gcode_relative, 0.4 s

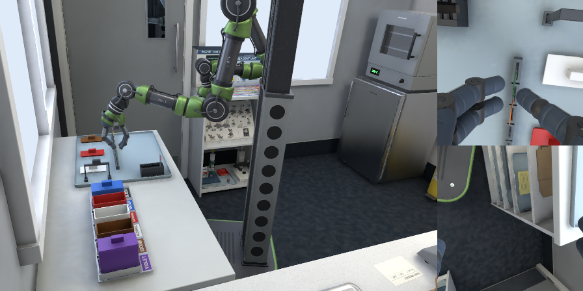R 225 -175 128, 35 18 -92, 87 31 39, 126, tips 0 -75 146, 12 74 147, -12 74 147. L 524 210 109, -8 -3 -100, 94 34 -8, 11, tips 0 15 145, 12 -14 146, -12 -14 146. Base. Camera 136 1503 746, -2 -90 -43, -100 -1 7

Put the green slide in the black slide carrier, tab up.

T2 G91 G1 X0.8 Y-0.1 Z-0.4 A0.0 B0.0 C0.0 S11.6
